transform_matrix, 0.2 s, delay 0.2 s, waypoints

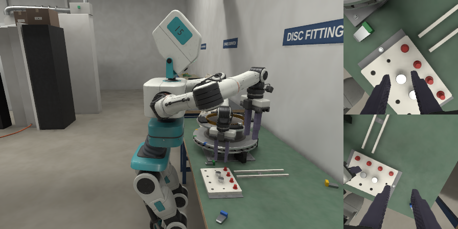R 440 -261 313, -1 0 -100, 42 -91 0, 42. L 341 -107 113, 0 1 -100, 93 -36 -1, 42. Base. Camera 182 -1173 665, -9 96 -28, 100 9 -1
right matrix: 0.907 0.421 -0.007 0.440 0.421 -0.907 0.000 -0.261 -0.007 -0.003 -1.000 0.313; gripper: 0.042
left matrix: 0.364 0.932 -0.004 0.341 0.932 -0.364 0.009 -0.107 0.007 -0.007 -1.000 0.113; gripper: 0.042
base: 0.000 0.000 0.000

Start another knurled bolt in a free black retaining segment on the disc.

right matrix: 0.907 0.420 -0.007 0.440 0.420 -0.907 0.000 -0.260 -0.006 -0.003 -1.000 0.313
left matrix: 0.240 0.971 0.002 0.329 0.971 -0.240 -0.002 -0.130 -0.001 0.003 -1.000 0.085
